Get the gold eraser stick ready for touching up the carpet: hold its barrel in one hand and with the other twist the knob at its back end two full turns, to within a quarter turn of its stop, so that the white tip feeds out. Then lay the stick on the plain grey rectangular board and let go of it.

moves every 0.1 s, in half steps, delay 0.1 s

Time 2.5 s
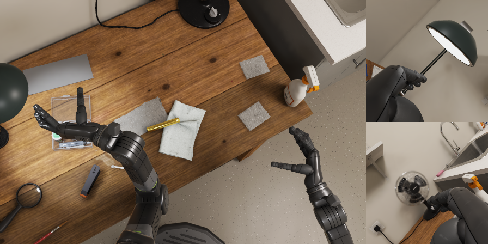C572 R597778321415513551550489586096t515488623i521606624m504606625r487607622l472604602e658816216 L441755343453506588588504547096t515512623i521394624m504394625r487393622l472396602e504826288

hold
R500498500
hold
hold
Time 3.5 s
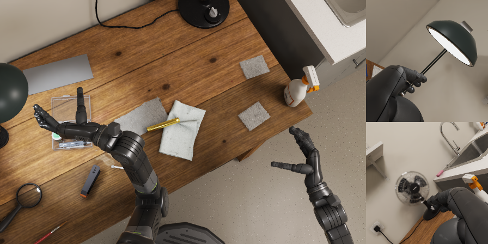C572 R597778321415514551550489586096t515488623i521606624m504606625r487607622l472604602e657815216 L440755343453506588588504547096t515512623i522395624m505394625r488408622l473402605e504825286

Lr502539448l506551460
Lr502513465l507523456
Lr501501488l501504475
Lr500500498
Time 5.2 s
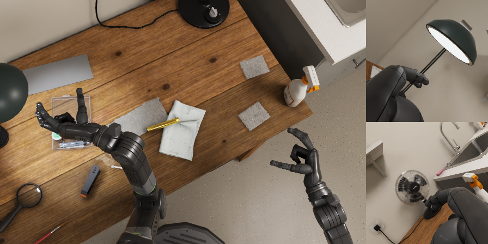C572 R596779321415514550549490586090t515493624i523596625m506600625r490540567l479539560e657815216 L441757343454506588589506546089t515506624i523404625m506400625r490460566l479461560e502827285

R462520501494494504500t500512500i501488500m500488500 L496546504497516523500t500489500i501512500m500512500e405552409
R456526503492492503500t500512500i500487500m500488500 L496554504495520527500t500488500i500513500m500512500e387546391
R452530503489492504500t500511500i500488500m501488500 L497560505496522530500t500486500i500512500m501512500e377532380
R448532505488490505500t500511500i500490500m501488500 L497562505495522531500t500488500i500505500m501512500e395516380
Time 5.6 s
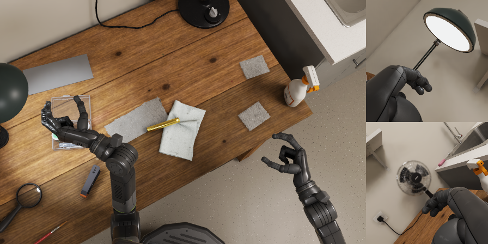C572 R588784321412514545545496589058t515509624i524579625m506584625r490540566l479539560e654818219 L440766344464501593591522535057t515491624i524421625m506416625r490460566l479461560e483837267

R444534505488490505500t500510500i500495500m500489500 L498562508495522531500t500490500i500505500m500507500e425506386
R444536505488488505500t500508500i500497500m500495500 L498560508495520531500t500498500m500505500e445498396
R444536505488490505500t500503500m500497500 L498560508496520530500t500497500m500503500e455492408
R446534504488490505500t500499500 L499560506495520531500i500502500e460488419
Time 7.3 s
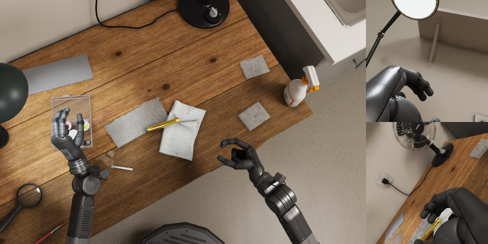C572 R557803323404513524526521594034t515522624i524571625m507571625r490541566l479539560e637828231 L441802349507499600566575496036t515479624i524428625m507428625r490460566l478461560e448829224

R504498500 L504496502
hold
hold
R504500502
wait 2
L504498502
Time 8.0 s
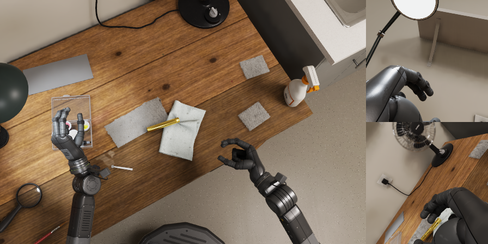C572 R557803323404513524526521594034t515522624i524571625m507571625r490541566l479539560e638828230 L441802349507499600566575496036t515479624i524428625m507428625r490460566l478461560e448830224

L514498507500504500500
L533496514499514502500e501502507
L556494522496524503500e503504513
L579494526495532502500e502504519
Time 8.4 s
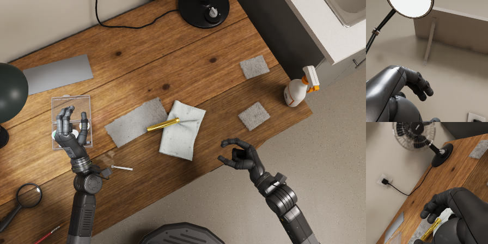C572 R557803323404513524526521594034t515522624i524571625m507571625r490541566l479539560e638828230 L445801350513500599565575492036t515479624i524428625m507428625r490460566l478461560e448830225

L599496530494540504500e501506525
L617500530488548505500e500504531
R502498501 L630506530483552507500e500504536
L640512524479556507500e500502540
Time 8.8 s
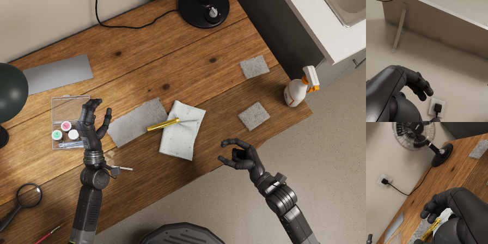C572 R557803323404513524526521594034t515522624i524571625m507571625r490541566l479539560e638828230 L467802356540507591558575469036t515479624i524428625m507428625r490460566l478461560e449831230

L646522517470556510500e500504545
L641534509462554512500e499500547
L631544501459548515500e495498549
L615550495454540520500e497496550
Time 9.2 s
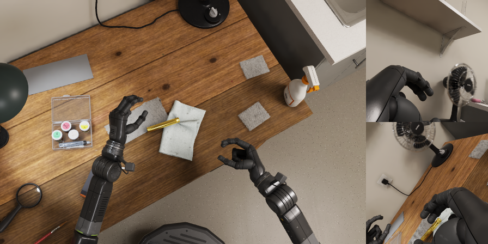C572 R558803323404513524526521594034t515522624i524571625m507571625r490541566l479539560e638828230 L496808358569527567535568436036t515479624i524428625m507428625r490460566l478461560e450832238

L595556494451530522500e499496551
L575558493448518523500e498494553
L551558492449508526500e499492551
L530552495453498526500e500492549
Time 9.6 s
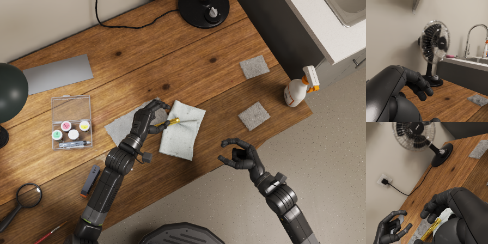C572 R558803323404513524526521594034t515522624i524571625m507571625r490541566l479539560e638828230 L514821356573556539513545412036t515479624i524428625m507428625r490460566l478461560e450831248

L511544496458488526500e500490545
L496538498461480523500e501490543
L487528500467476521500e501490538
L479520501474474520500e501490534
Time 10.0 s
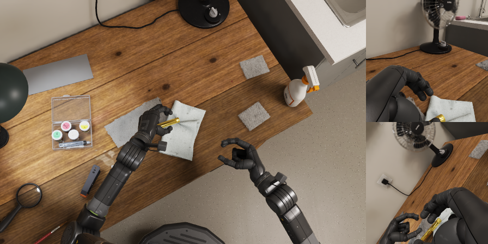C572 R558803323404513524526521594034t515522624i524571625m507571625r490541566l479539560e638828230 L515831355559576526516520403036t515479624i524428625m507428625r490460566l478461560e450830257

L475512501479474519500e501490530
L478506500487476513500e501492525
L482504500490480511500e500494518
L487500500494486508500e500496513
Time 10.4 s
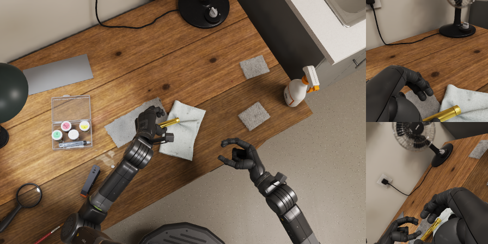C572 R558803323404513524526521594034t515522624i524571625m507571625r490541566l479539560e638828230 L510834355546585525532510406036t515479624i524428625m507428625r490460566l478461560e450828263

L491500500496492504500
hold
L500498500
hold
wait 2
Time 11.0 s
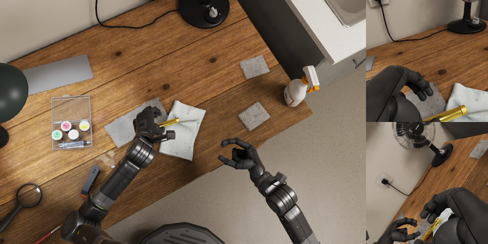C572 R558803323404513524526521594034t515522624i524571625m507571625r490541566l479539560e638828230 L508834355543587525536509407036t515479624i524428625m507428625r490460566l478461560e450827265

hold
hold
L501498498
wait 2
L502502501
L506518505
L513534509
L518546513
L518548513
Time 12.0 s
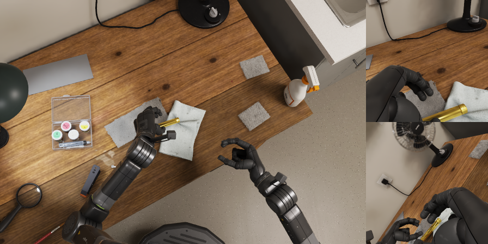C572 R558803323404513524526521594034t515522624i524571625m507571625r490541566l479539560e638828230 L509837356543587525536509407036t515479624i524428625m507428625r490460566l478461560e451828265

L512546511
L507538508
L504530506
L502520505
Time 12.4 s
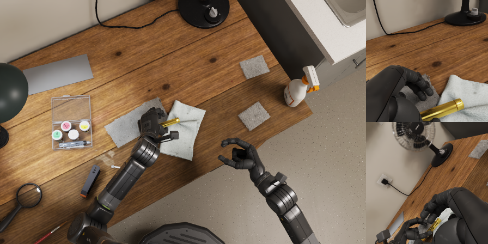C572 R558803323404513524526521594034t515522624i524571625m507571625r490541566l479539560e638828230 L512847359543587524536508407036t515479624i524428625m507428625r490460566l478461560e455831263

L498508508
L496496512
L495488513
L495488513
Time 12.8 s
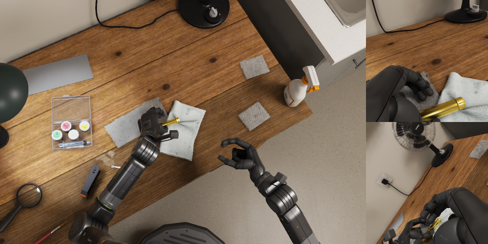C572 R558803323404513524526521594034t515522624i524571625m507571625r490541566l479539560e638828230 L511849361543587525536509407036t515479624i524428625m507428625r490460566l478461560e455831263

L495490513
L496492512
L500500500
L503506490
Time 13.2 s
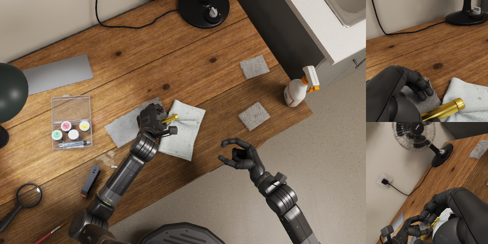C572 R558803323404513524526521594034t515522624i524571625m507571625r490541566l479539560e638828230 L510848363543587524536508407036t515479624i524428625m507428625r490460566l478461560e455830266

L504512488
L503514495
hold
hold
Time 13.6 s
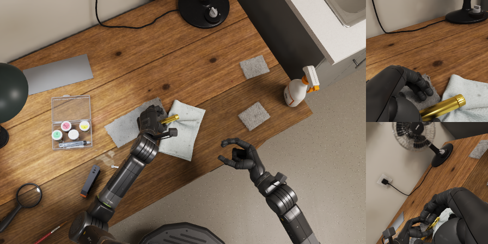C572 R558803323404513524526521594034t515522624i524571625m507571625r490541566l479539560e638828230 L511850362542587525536509407036t515479624i524428625m507428625r490460566l478461560e455831264

hold
hold
hold
hold
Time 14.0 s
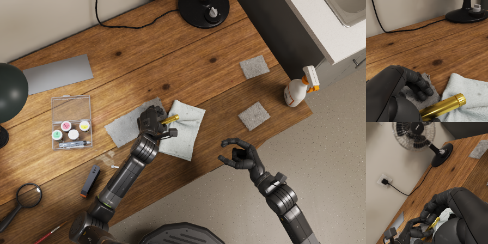C572 R558803323404513524526521594034t515522624i524571625m507571625r490541566l479539560e638828230 L511850362543587525536509407036t515479624i524428625m507428625r490460566l478461560e456831264

hold
hold
hold
hold
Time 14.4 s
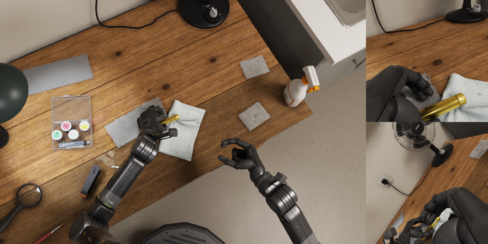C572 R558803323404513524526521594034t515522624i524571625m507571625r490541566l479539560e638828230 L511850362543587525536509407036t515479624i524428625m507428625r490460566l478461560e456831264

Lm499499501
hold
hold
L500500500
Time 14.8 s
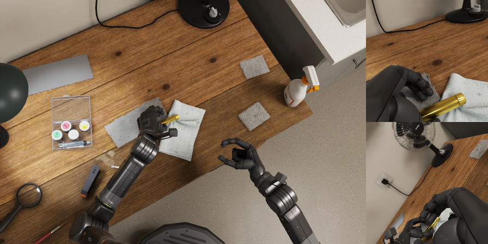C572 R558803323404513524526521594034t515522624i524571625m507571625r490541566l479539560e638828230 L511850362543587525536509407036t515479624i524428625m506428626r490460566l478461560e456831264

Lm500499500
hold
hold
hold
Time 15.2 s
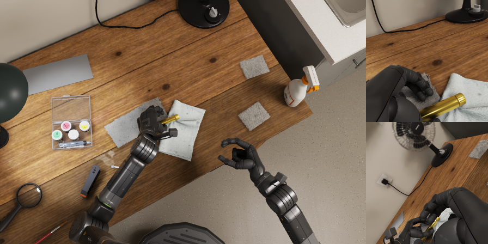C572 R558803323404513524526521594034t515522624i524571625m507571625r490541566l479539560e638828230 L511850362543587525536509407036t515479624i524428625m506428625r490460566l478461560e456831264

Lm501499500
hold
hold
hold
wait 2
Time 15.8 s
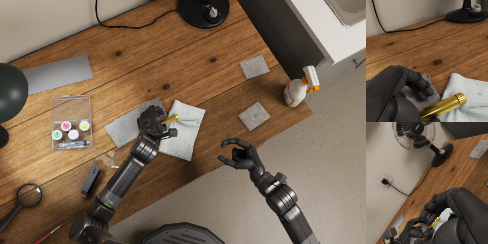C572 R558803323404513524526521594034t515522624i524571625m507571625r490541566l479539560e638828230 L511850362543587525536509407036t515479624i524428625m507428625r490460566l478461560e456831264

Lm500498501
hold
hold
Lm499499500
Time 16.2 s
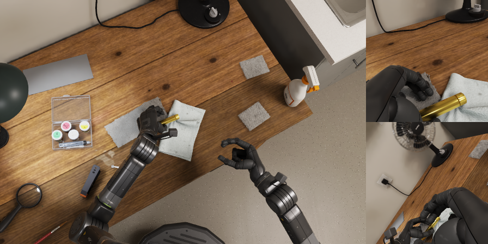C572 R558803323404513524526521594034t515522624i524571625m507571625r490541566l479539560e638828230 L511850362543587525536509407036t515479624i524428625m507427625r490460566l478461560e456831264

hold
hold
hold
hold
hold
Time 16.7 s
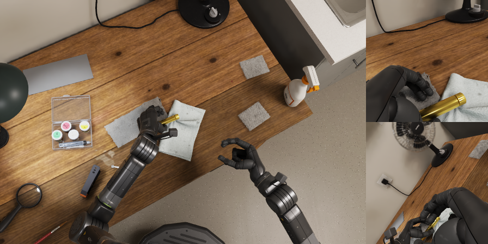C572 R558803323404513524526521594034t515522624i524571625m507571625r490541566l479539560e638828230 L511850362543587525536509407036t515479624i524428625m506427625r490460566l478461560e456831264

hold
hold
hold
hold
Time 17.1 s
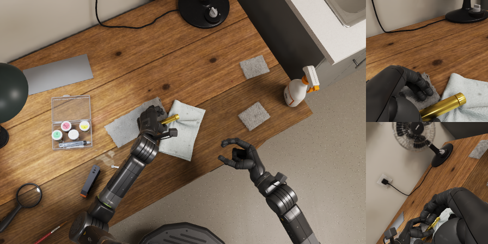C572 R558803323404513524526521594034t515522624i524571625m507571625r490541566l479539560e638828230 L511850362543587525536509407036t515479624i524428625m506427625r490460566l478461560e456831264

hold
hold
Lm501500501
hold
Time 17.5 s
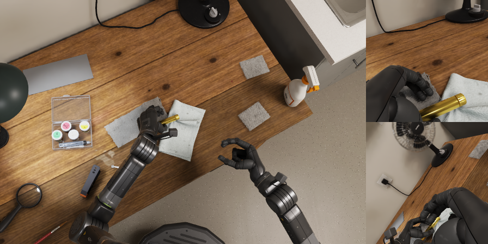C572 R558803323404513524526521594034t515522624i524571625m507571625r490541566l479539560e638828230 L511850362543587525536509407036t515479624i524428625m506427625r490460566l478461560e456831264

R499500502501500498500 Lt500499500i500501500m500502500
R493510514504498493500 L504498497499498502500t500496500i500504500m500506499
R484522532505496485500 L504498496499496502500
R475534550507496477500 L504500496500494500500t500496500i500504500m500506499
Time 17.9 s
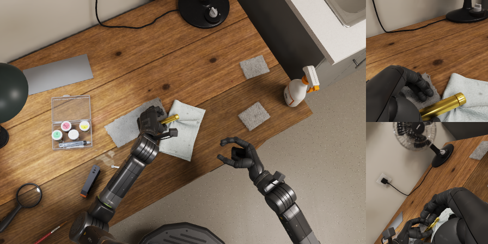C572 R557804325404515523526519595034t515522624i524571625m507571625r490541566l479539560e637827231 L511850362542587525537509407031t515477624i524430625m507430625r490460566l478461560e456831264

R468542563509494469500 L503500495500494500500t500497500i500504500m500505500
R464550571511494465500 L503498495500494500500t499497500i500504500m500505500e501502498
R462556575512494463500 Lt499497500i500504500m499505500
R457562577510492462500 Lt500496500i500504500m499506499
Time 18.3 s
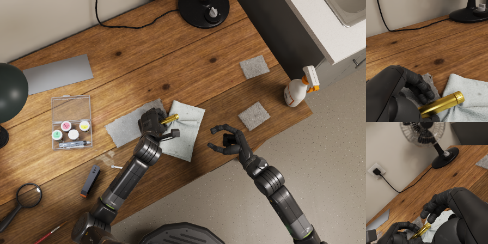C572 R550814338408534521525507597034t515522624i524571625m507571625r490541566l479539560e634825243 L511850361541587527541509409023t515473624i524435625m507435626r490460566l478461560e457832263

R457564577510492462500 L501500498t500496500i500504500m500506499
R455568576512494463500 Lt500496500i500504500m500506499
R454570573512494463500 Lt500501500i500499500m500505500
R457568563509494469500 Li500499500m500505500
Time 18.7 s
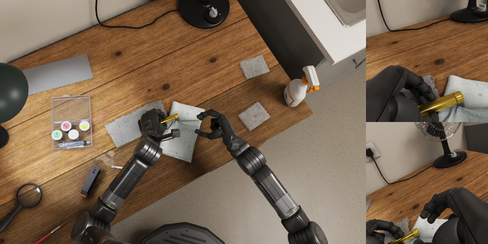C572 R541829354419555519519494598034t515522624i524571625m507571625r490541566l479539560e625820257 L511850361541587527541509409017t515471625i524438626m507439626r490460566l478461560e457832263

R461564554509496473500 Lm500506500
R468560542507498481500 Lm499504499
R471552530505498487500 Lt500492499i500503499m499504498r500500499
R479544519502500492500 Lt501485496i499507498m499507496r500500497l501500497
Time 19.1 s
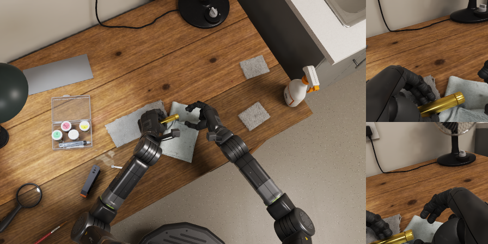C572 R534842364428567520514486598034t515522624i524571625m507571625r490541566l479539560e614816267 L511850361541587527541509409018t515472624i524438625m507441626r490460566l478461560e457832263

R483534512503500495500 Lt502481494i499509497m499510495
R491520504 Lr500500497
Lr500500497l501500497
Lr500500497
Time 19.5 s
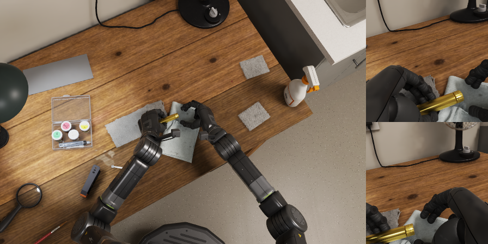C572 R531849367430569521513484598034t515522624i524571625m507571625r490541566l479539560e608815269 L511850361541587527541509409012t515468624i524439625m506441626r490460563l479461557e457832264

R501498498 Lt501485495r500500497l500500498
Lr500500497l500500498
hold
R501500498 Lr499499497l500499498
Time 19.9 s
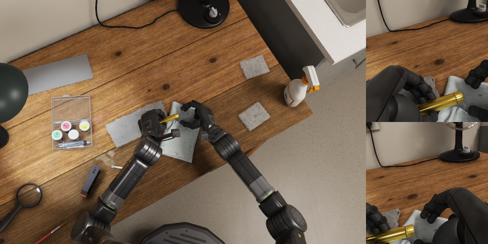C572 R531849367430569521513484598034t515522624i524571625m507571625r490541566l479539560e607815269 L511850361541587527541509409012t515468624i524439625m506441626r491460559l479461554e457832263

R502502496
hold
Lr500499499l500499499
R501498498
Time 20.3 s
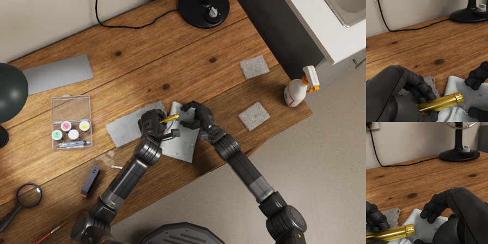C572 R531849367430569521513484598034t515522624i524571625m507571625r490541566l479539560e607816269 L511850361541587527541509409012t515468624i524439625m506441626r490459557l479460552e457832263

hold
Lr500498499l500499499
R501500498 L502488496
L502474496
R501502498 L501452498
L500438500
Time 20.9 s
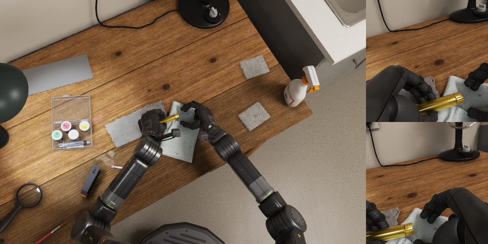C572 R531850367430569521513484598034t515522624i524571625m507571625r490541566l479539560e607816269 L511848361541587526541508409012t515468624i524439625m506442625r490457556l478458550e457832264

R501500498 L501452498
R501500498 L501476498
R501502498
R501502498
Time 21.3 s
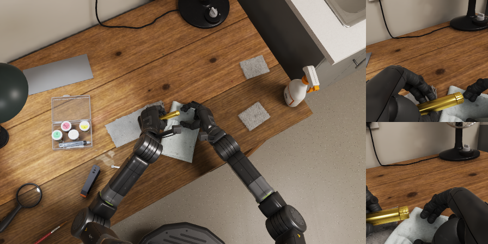C572 R531851367430569521513484598034t515522624i524571625m507571625r490541566l479539560e607816269 L511840361541587526541509409012t515468624i524439625m506442625r490457556l478458550e457830267

Rt499500500
R507494495499500502500 L500490496
R518476487498500504500 L498474490503504499500
R526454475495502509500 L496458480504510496500
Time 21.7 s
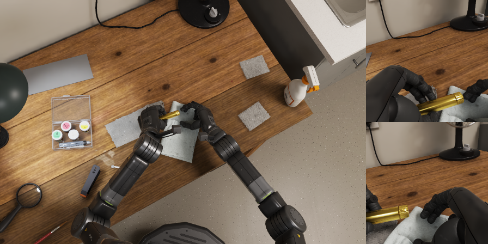C572 R531851366430569520513484598033t516523624i524571625m507571625r490541566l479539560e607816269 L511840361541587526541508409012t515468624i524439625m506442625r490457556l478458550e457830267

R528434458492504516500 L494452468506516492500
R523428445487504522500 L492450458507522490500
R515426434484504528500 L491452451508526488500
R508430430481506533500 L490454448511528488500
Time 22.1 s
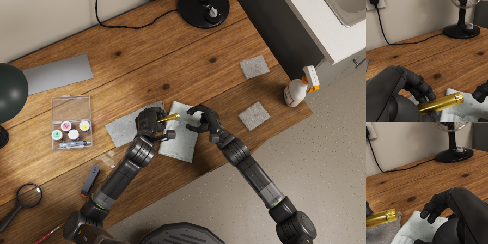C572 R536840359424563518517491598033t515522624i524571625m507571625r490541566l479539560e617818264 L510831356547584525532510406012t515468624i524439625m506442625r490457556l478458550e450828264

R503434428480506535500 L489458445511528488500
R498440429478506534500 L489462447511528488500e430458451
R494442432481506533500e501530458 L489466450509528487500e434454453
R492448436481506533500e492532458 L490468453508526488500
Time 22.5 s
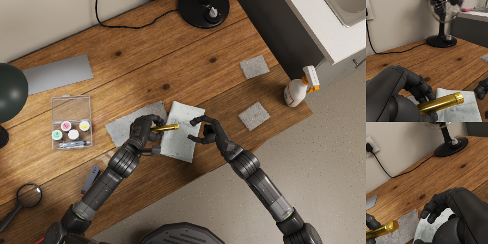C572 R536826345413546515521509597033t515522624i524571625m507571625r490541566l479539560e622823255 L508823345559578521514515402012t515468624i524439625m506442625r490457556l478458550e437822255

R489454438482506531500 L491472455508524488500
R486458448485504526500 L494476463507522490500
R483464458488502523500 L495480470506518492500
R480474468491502518500 L497482476505514494500
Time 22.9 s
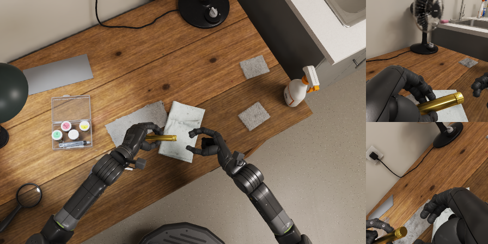C572 R534816333405529514522525594033t515522624i524571625m507571625r490541566l479539560e620829248 L507817336568572514499520402012t515468624i524439625m506442625r490457556l478458550e427813247

R475484478492502512500 L497486479503512495500
R477490488496502507500 L497490483502510496500
R487496495498500504500
hold
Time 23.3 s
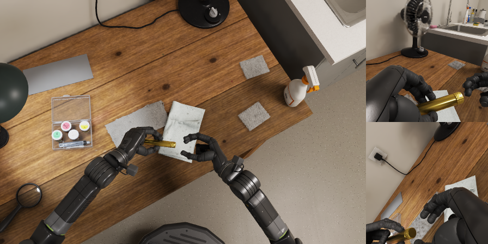C572 R529811328403521515521532592033t515522624i524571625m507571625r490541566l479539560e616831245 L506814331571569510491523403012t515468624i524439625m506442625r490457556l478458550e422808243

hold
R503500499
hold
hold
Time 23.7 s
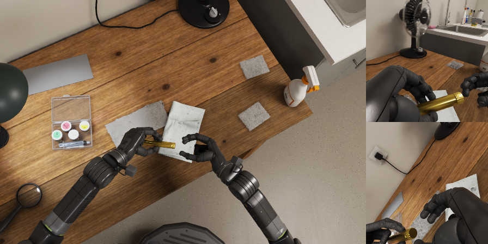C572 R528812328403521514520533592033t515522624i524571625m507571625r490541566l479539560e615831245 L506814331572569510490524403012t515468624i524439625m506442625r490457556l478458550e422808243

hold
R501498498
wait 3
R488498501499502502500t500501500i500501500
R474496503501504503500t501505499i500499500m500498500r500500499l500500499
R470498503t500501500m500499500
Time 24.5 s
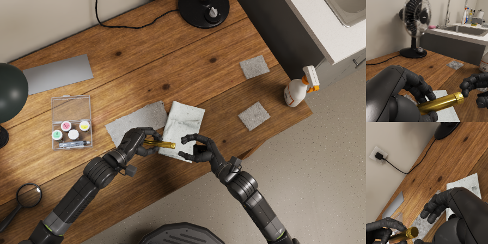C572 R526811328403520515521533592033t515523624i524571625m507571625r490541566l479539560e615832245 L506814331572569510490524403012t515468624i524439625m506442625r490457556l478458550e422808243

R474500503t500503500m500499500
R480502504500502500500t500509499i499496500m500496499r500500498l500500498
R486500502t500501500i500501500m500499500r500500501l501500500
R493500501t500496501i500501501m500501501
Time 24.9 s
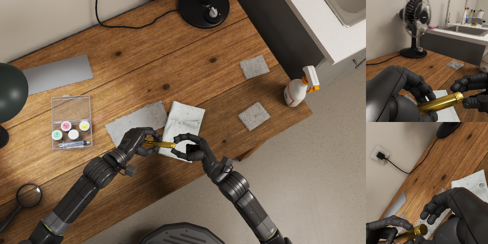C572 R521811328403519516522532592023t515530623i523568625m506568624r490541565l478539558e609833246 L506814331572569510490524403012t515468624i524439625m506442625r490457556l478458550e422808243

Rl500500501
hold
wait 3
Rt500504500i500495500m500497500
Rt500507500i500493500m500494500
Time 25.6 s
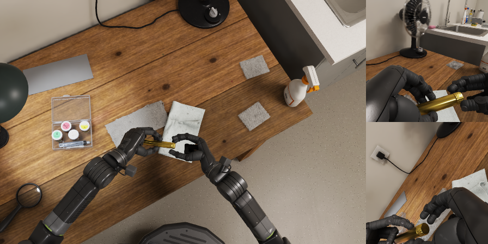C572 R520812328403519517522532592030t515524625i524570626m507570626r490540566l478539559e608833246 L506814331572569510490524403012t515468624i524439625m506442625r490457556l478458550e422808243

Ri500493500
Rt500505500i500493500m500494500
Rt500505500i500493500m500494500
Rt500505500i500493500m500494500
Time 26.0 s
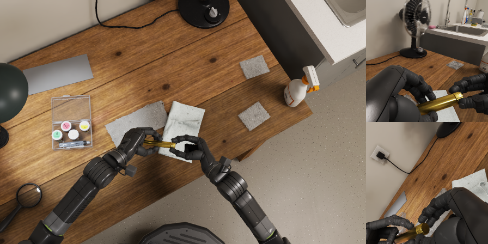C572 R520812328403519517522532592015t515531625i524561626m507562626r490540566l478539559e608833246 L506814331572569510490524403012t515468624i524439625m506442625r490457556l478458550e422808243

Rt500500499i500498499m500494499
Rt500505498i499496498m500498498r500500499
Rt501511497i499495498m499497498r500500498l501500498
Rt501512497r500500497
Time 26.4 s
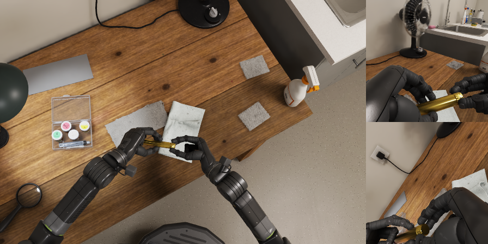C572 R520812329403519517522532592012t515531625i524558626m507559625r490540566l478539559e608833246 L506814331572569510490524403012t515468624i524439625m506442625r490457556l478458550e422808243

R503498499496500500500r500500497l501500497
R503498499473504504500i499494498r500500497e508486524
R502498501447510511500i498493498r500500497l500500498e518466554
R502498501419516515500m500496498r500500497l500500498e531440585
